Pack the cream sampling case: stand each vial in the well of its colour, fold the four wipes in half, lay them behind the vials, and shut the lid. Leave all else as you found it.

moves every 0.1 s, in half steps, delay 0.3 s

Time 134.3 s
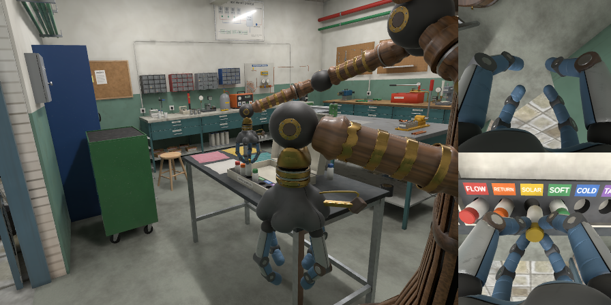C515 R525613622500600500474500403025t500479678i522500678m500523678r478500678e622507601 L530591361500600500548500412056t500537679i538500679m500462679r462500679e628544332

hold
R504500503
R505502505500502500500
R507502507
R507502509
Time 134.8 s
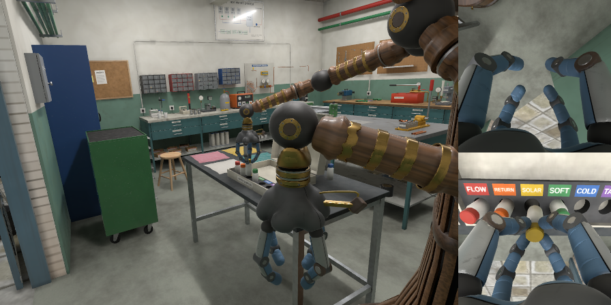C515 R525612622500600500474500403025t500479678i522500678m500523678r478500678e622506602 L530591361500600500548500412056t500537679i538500679m500462679r462500679e628544332

R505504509500502500500
R503506505
R504508503
R504508503
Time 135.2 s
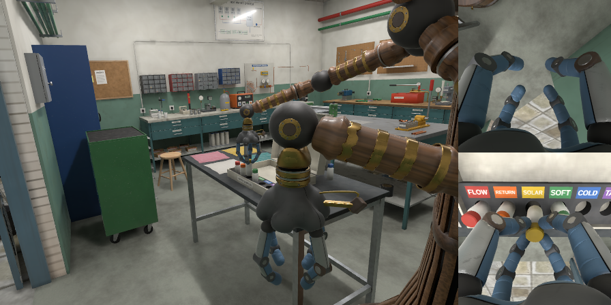C515 R526613623500600500473500404025t500479678i522500678m500523678r478500678e622507601 L530591361500600500548500412056t500537679i538500679m500462679r462500679e628544332

R504508501
R504508499
R504508501
R504508501
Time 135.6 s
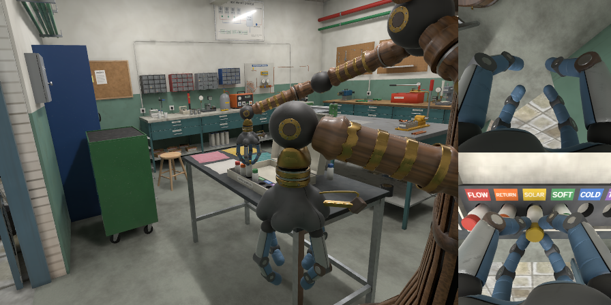C515 R526616624500600500473500404025t500479678i522500678m500523678r478500678e621509600 L530591361500600500548500412056t500537679i538500679m500462679r462500679e628544332

R504508501
R504508501
R502506500
R502508498
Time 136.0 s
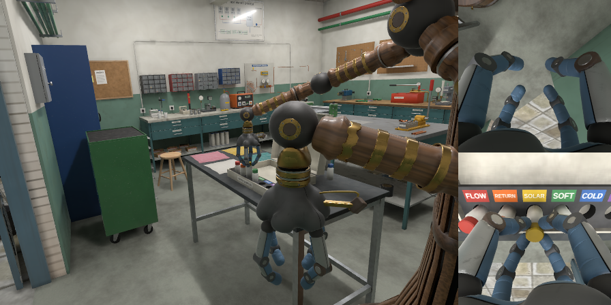C515 R526618624500600500473500404025t500479678i522500678m500523678r478500678e620510599 L530591361500600500548500412056t500537679i538500679m500462679r462500679e628544332

R502508498i484500491m501483491r516500491
R504508501
R504508501
R504508499
